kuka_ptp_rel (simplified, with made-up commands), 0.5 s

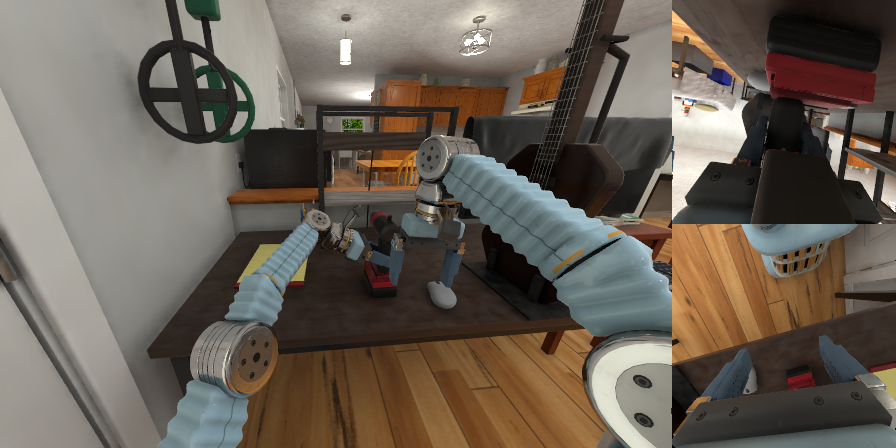R joints -19 10 3 63 -17 112 22, 425 -210 176, -1 7 -100, 8 99 7, 94. L joints -27 57 3 30 37 72 113, 614 -205 116, 0 -90 -44, 100 0 0, 45. Torso joints 234. Camera 67 -10 428, 93 -9 -35, -9 -100 0

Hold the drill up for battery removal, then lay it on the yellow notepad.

R: PTP_REL {A1 7.46, A2 -4.32, A3 -5.44, A4 6.90, A5 16.77, A6 -8.21, A7 14.47}
L: PTP_REL {A1 0.95, A2 -6.63, A3 1.04, A4 6.36, A5 0.42, A6 0.32, A7 -2.93}
L: GRIP(35.4)
